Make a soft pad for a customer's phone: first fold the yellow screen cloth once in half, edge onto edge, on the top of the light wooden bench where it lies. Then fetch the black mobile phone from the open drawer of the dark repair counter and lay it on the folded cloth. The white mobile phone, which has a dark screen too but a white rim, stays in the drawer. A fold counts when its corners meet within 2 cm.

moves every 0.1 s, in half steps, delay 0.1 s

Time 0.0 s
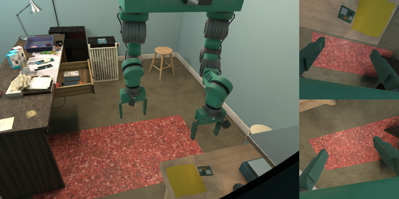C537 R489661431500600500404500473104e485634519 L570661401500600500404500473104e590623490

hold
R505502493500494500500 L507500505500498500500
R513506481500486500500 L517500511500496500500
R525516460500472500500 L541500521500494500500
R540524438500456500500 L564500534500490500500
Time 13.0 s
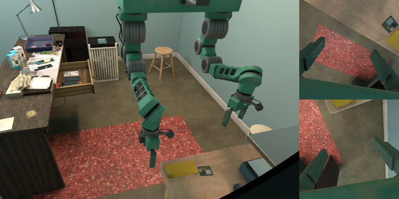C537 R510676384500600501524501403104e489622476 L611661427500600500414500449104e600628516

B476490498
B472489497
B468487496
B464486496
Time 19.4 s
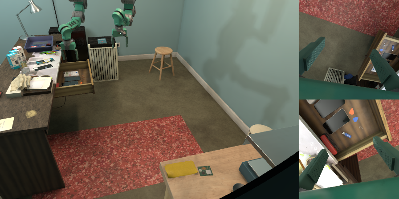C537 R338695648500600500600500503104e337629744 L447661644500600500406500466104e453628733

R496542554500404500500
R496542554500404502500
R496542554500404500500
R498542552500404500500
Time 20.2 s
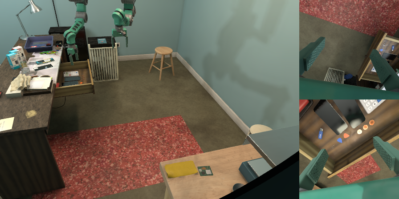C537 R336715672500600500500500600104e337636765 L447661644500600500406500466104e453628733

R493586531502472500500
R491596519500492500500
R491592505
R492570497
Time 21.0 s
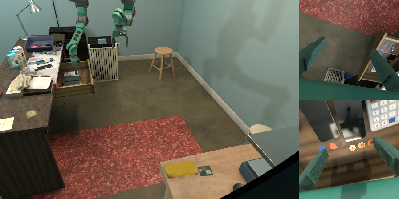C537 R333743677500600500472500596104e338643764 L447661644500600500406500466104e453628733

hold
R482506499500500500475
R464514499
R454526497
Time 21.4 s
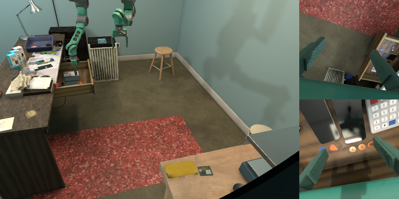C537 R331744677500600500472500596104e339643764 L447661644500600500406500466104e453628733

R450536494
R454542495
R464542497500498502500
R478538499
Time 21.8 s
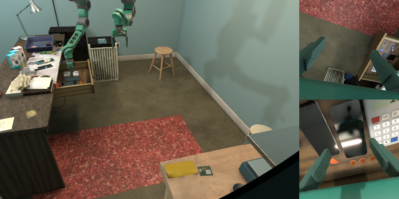C537 R321752676500600500472500596082e341646759 L447661644500600500406500466104e453628733

R488536498
R494532499
R500526500
R500522500
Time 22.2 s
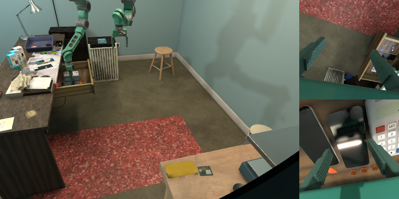C537 R318760676500600500471500596079e340648755 L447661644500600500406500466104e453628733

R500518502
R497510504
R498504510
R498502514
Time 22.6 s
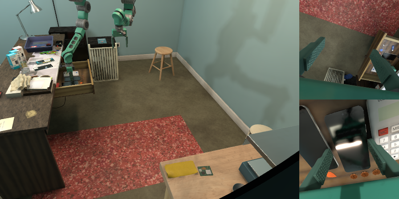C537 R318763677500600500471500596079e340650754 L447661644500600500406500466104e453628733

R496500514502500500500
R497494510514500504500
R497486504527500508500
R501482496535500509500
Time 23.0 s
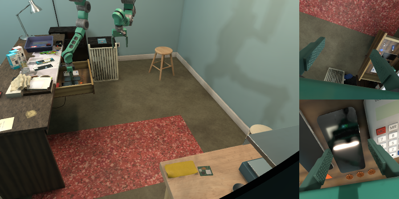C537 R318762680498600507471493595079e340649754 L447661645500600500406500466104e453628733

R501484496535500509500
R500492498525500508500
R500502502515500506500
R500506502
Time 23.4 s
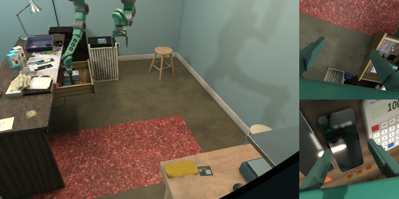C537 R318760679491596528472471592079e337650742 L447661644500600500406500466104e453628733

R500506500
R501504496
R503504496
R503502494
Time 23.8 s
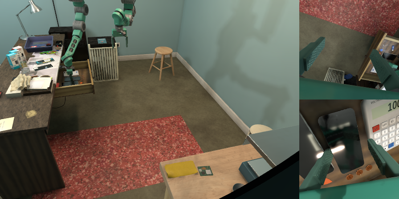C537 R318761678491595529473469591079e336650739 L447661644500600500406500466104e453628733

R503504492498500498500
R501508496488500496500
R498512500479500495500
R499516506473500492500
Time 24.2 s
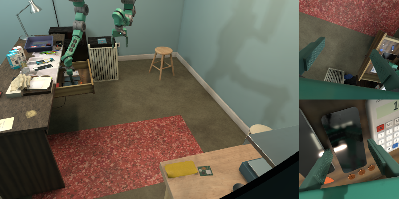C537 R318762677492596526472473592079e336651740 L447661644500600500406500466104e453628733

R499518506469500491500
R500516502471500492500
R500516502477500492500
R498510498486500496500
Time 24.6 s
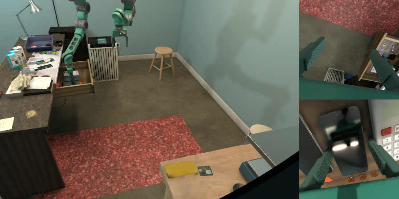C537 R318765678498600506471494596079e339651751 L447661644500600500406500466104e453628733

hold
R500502500
hold
R500502500500500500481
hold
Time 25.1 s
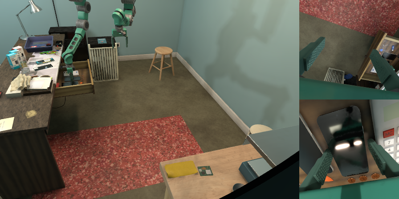C537 R318766678500600500471500596079e340650754 L447661644500600500406500466104e453628733

hold
hold
hold
hold
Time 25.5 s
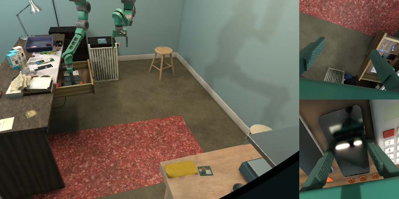C537 R318766678500600500471500596073e340651754 L447661644500600500406500466104e453628733

hold
hold
R500498500
R500488500
R500476500
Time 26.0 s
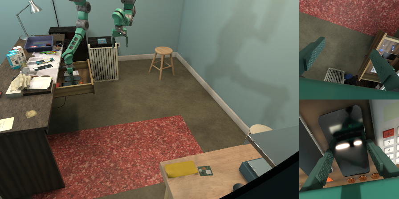C537 R318766678500600500471500596072e340650754 L447661644500600500406500466104e453628733

R500462500
R504452501
R510432502
R516414504
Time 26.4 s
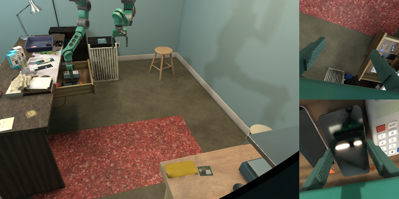C537 R319757679500600500471500596072e341648757 L447661644500600500406500466104e453628733

R519404505e506478541
R520400503
R520396499
R519396495
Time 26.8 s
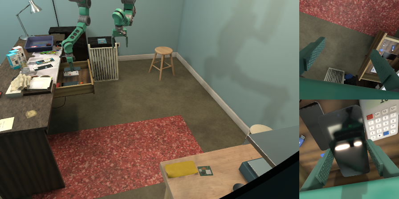C537 R323736679500600499471500596072e342643766 L447661644500600500406500466104e453628733

R518398489500502500500
R519398481500506500500
R518400474502508500500
R517400470502508498500
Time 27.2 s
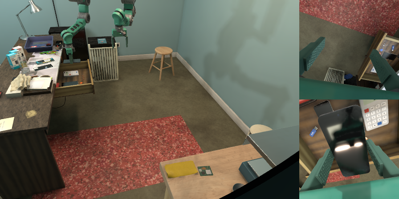C537 R326717677500600499473501596072e341638770 L447661644500600500406500466104e453628733

R517402466500508498500
R517404466500508500500
R515406468500508500500
R513414470500506500500
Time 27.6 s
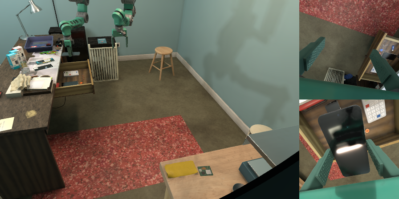C537 R330693670500600500480500598072e339636765 L447661644500600500406500466104e453628733

R510436477500504500500
R506460485
R503482492500502500500
Re499562480
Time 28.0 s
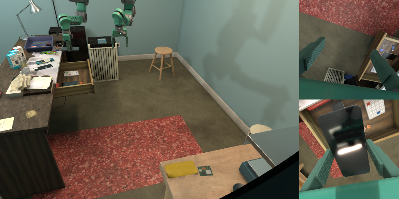C537 R332681665500600499483500598072e338633759 L447661644500600500406500466104e453628733

hold
hold
R500498500 B501501500
B504502500
B507504501
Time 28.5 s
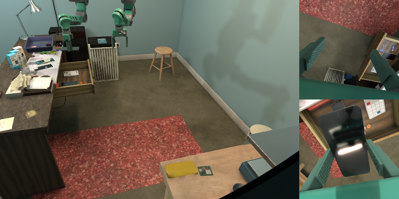C537 R333681665500600499483500599072e338633759 L447661644500600500406500466104e453628733

B511506501
B515508501
B518510501
B522512502
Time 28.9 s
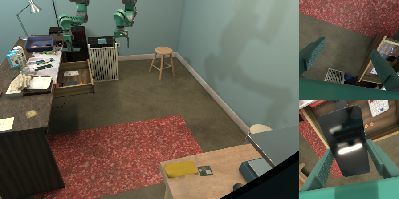C537 R336681660500600499483501599072e341633754 L451661639500600500406500466104e456628729

B525514502
B528516502
B532518503
B535520503
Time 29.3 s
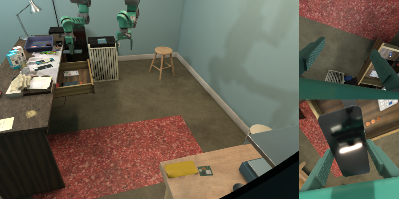C537 R344681649500600499482500598072e348633744 L459661629500600500406500465104e463628719

B538522503
B542523503
B544524503
B547526504
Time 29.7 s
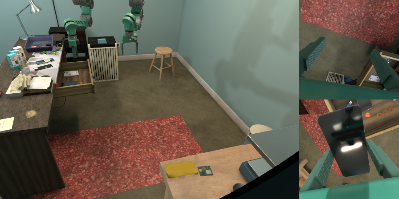C537 R355681634500600499481500598072e358633727 L470661615500600500406500465104e474628704

B549528504
B552529504
B554530504
B556532504
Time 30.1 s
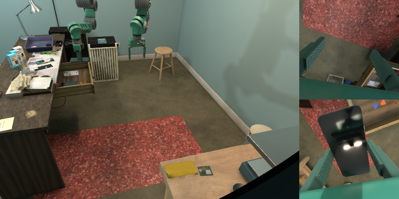C537 R372681610500600499480501598072e373633706 L487661593500600500407500463104e488628684

B557533505
B559533505
B560534505
B561535505
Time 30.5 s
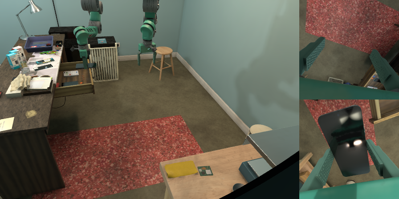C537 R391681585500600499479501598072e390633682 L506661569500600500407500462104e506628662

B563535505
B564535505
B565536505
B565537505
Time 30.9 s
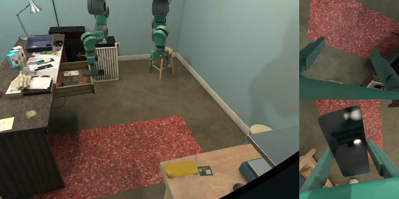C537 R408681562500600499477501597072e408633656 L524661548500600500408500461104e525628637

B565537505
B564537505
B564536505
B565536505
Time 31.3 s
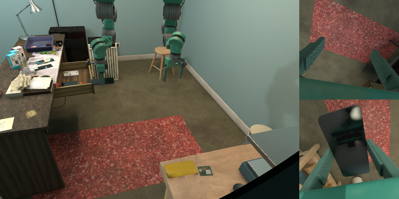C537 R433680532500600499476501597072e428633629 L548661520500600500409500459104e545628612

B564536505
B563536505
B561535505
B561534505
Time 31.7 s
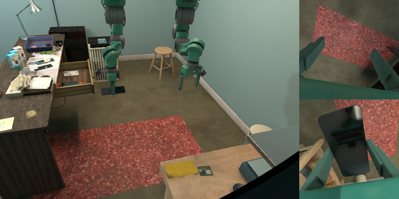C537 R454681506500600499474500597072e449633602 L570661495500600500409500458104e566628587

B560533505
B558533504
B556532504
B553530504
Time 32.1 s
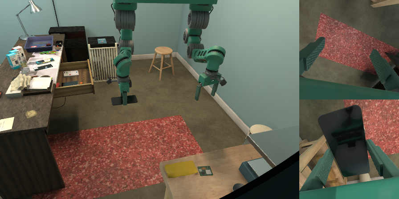C537 R474680482500600499473501596072e468633578 L590661473500600500410500457104e585628565

B551528504
B549527504
B547527504
B544525504
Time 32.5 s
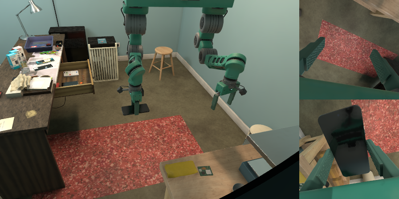C537 R492680461500600499472501596072e484633557 L608661454500600500410500455104e602628546

B541523503
B538521503
B535520503
B531518503
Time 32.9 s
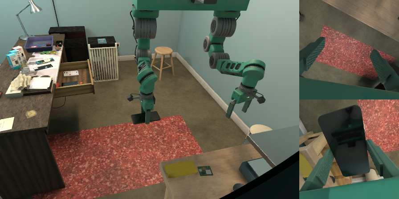C537 R506680445500600499471501596072e498633541 L622661439500600500411500455104e616628530

B528516502
B525514502
B522512502
B518510501
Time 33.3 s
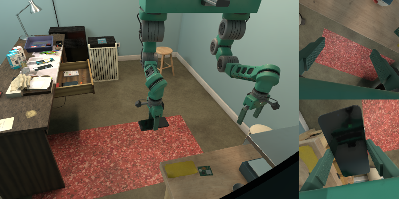C537 R516680435500600499470501595072e508633529 L632661430500600500411500454104e626628520

B514508501
B511506501
B507504501
hold
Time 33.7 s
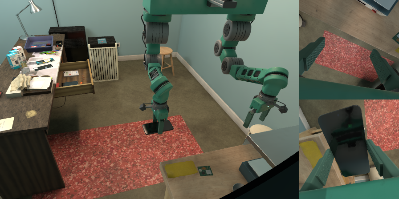C537 R521681430500600499470500595072e513633523 L637661425500600500411500454104e631628514

hold
hold
hold
hold
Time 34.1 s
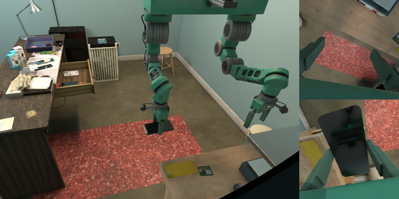C537 R521681430500600499470501595072e514633523 L637661425500600500411500454104e631628514

hold
R507502490
R518508474500502500500
R535514452500504500500
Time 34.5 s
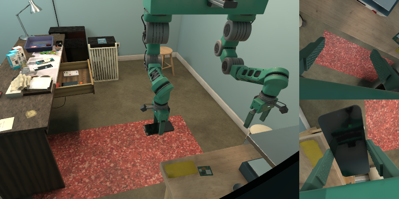C537 R522681428500600500470500595072e514633522 L637661425500600500411500454104e631628514

R549520435500504500500
R557524423500504500500
R560524420498504499500
R562526418498506499500
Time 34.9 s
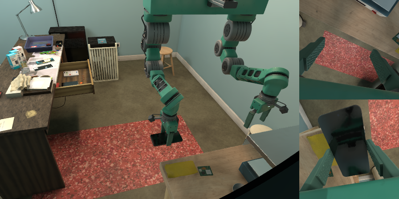C537 R533686414499600501473499596072e515636508 L637661425500600500411500454104e631628514

R562526418499506498500
R557530421499506498500
R550536430498504499500
R536548450498502499500
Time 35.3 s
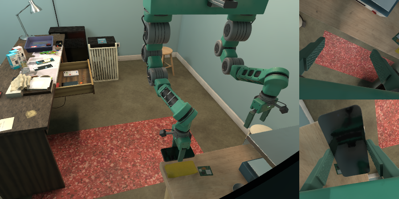C537 R545693397500600501477499597072e520638489 L637661425500600500411500454104e631628514

R523556471
R510558488
R501552496
R498538499
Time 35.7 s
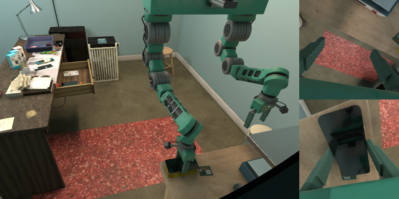C537 R550703392500600500478500597072e522640482 L637661425500600500411500454104e631628514

R500528500
R500520500
R500516500
R498508499
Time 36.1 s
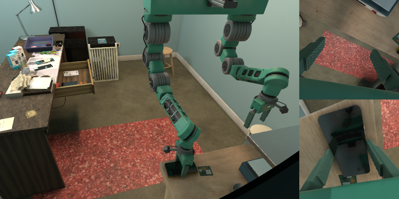C537 R550710392500600500478500597072e522642482 L637661425500600500411500454104e631628514

hold
R500502500
hold
R500502500500500500510
R500502500500500500507
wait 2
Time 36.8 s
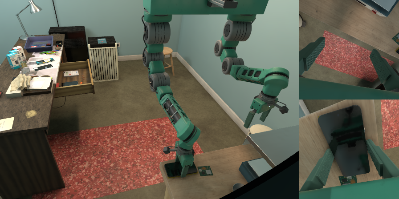C537 R550711391500600500478500597072e522642482 L637661425500600500411500454104e631628514

hold
hold
R499500504
R499490502500500500503
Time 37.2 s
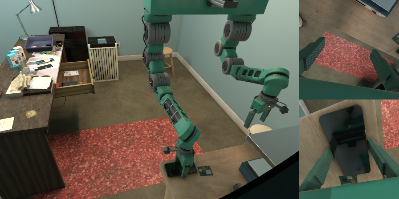C537 R550711391500600500478500597079e522642482 L637661425500600500411500454104e631628514

R500476500500500500510
R501458498
R500446500500500500523
R496430507
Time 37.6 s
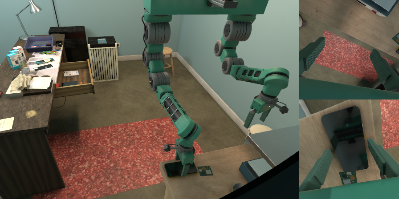C537 R550706391500600500478500597080e522641482 L637661425500600500411500454104e631628514

R489420517500500500521
R476422539
R463428560
R455438572
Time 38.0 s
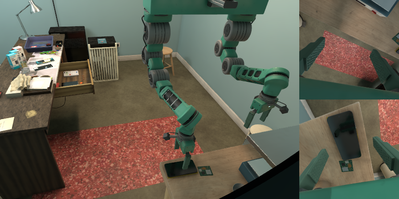C537 R547690395500600499478501597104e521638486 L637661424500600500411500454104e631628514

R456450570
R465464554
R479478535
R491490516
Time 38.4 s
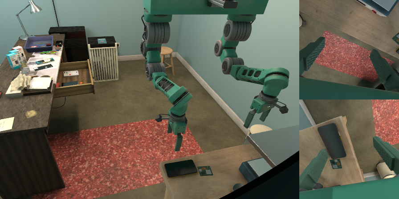C537 R538678409500600499478501597104e517635500 L637661425500600500411500454104e631628514

R496496505
hold
hold
hold
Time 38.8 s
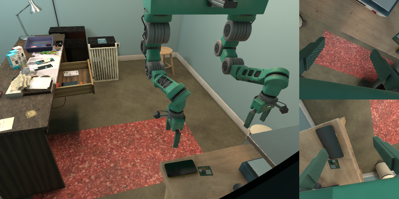C537 R537677411500600500478500597104e516635502 L637661425500600500411500454104e631628514

hold
hold
hold
hold
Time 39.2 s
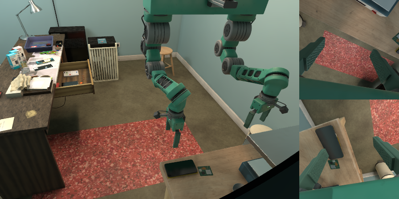C537 R537677412500600500478500597104e516635502 L637661425500600500411500454104e631628514

hold
hold
hold
hold
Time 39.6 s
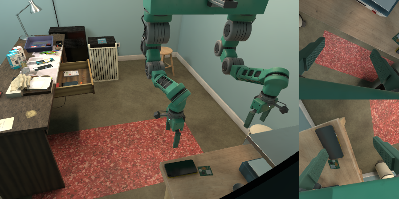C537 R537677411500600500478500597104e516635502 L637661425500600500411500454104e631628514

done
